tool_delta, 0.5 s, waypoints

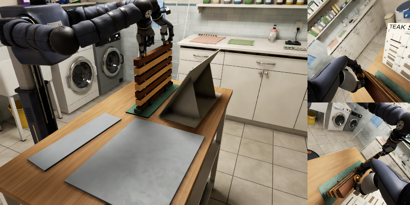R -54 256 996, 0 100 0, 2 0 100, 21, tips 15 28 125, 24 64 126, 6 64 126, -10 40 66, -21 39 60. L 70 255 1247, 0 100 0, -73 0 -69, 21, tips 15 -28 124, 24 -64 125, 6 -64 126, -10 -41 66, -21 -39 60. Base. Camera 550, -1 46 89, 100 1 0

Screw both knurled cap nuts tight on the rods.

R500499501500500529483t501511497i499496499m499493498r500500494l501500496 L500500501500500529483t500490497i500504499m500506497r500500495l501499496 B500500500
